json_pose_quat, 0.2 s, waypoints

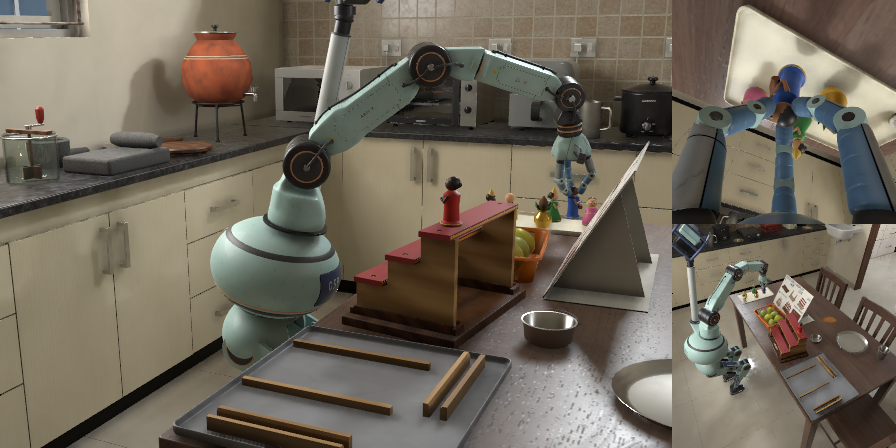R 590 272 867, 10 23 -97, -98 18 -6, 19, tips 0 -18 147, 15 8 147, -15 9 147. Base. Camera 709 -1805 1261, -34 91 -24, 94 34 -1
{"arm": {"position": [0.590, 0.272, 0.867], "rotation": [0.114, -0.639, 0.759, 0.058], "gripper": 0.019, "thumb": [0.000, -0.018, 0.147], "index": [0.015, 0.008, 0.147], "middle": [-0.015, 0.009, 0.147]}, "base": [0.000, 0.000, 0.000]}

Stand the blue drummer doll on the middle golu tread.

{"arm": {"position": [0.578, 0.229, 0.893], "rotation": [0.118, -0.578, 0.806, 0.049], "gripper": 0.004, "thumb": [0.000, -0.010, 0.143], "index": [0.005, 0.003, 0.142], "middle": [-0.005, 0.002, 0.141]}}
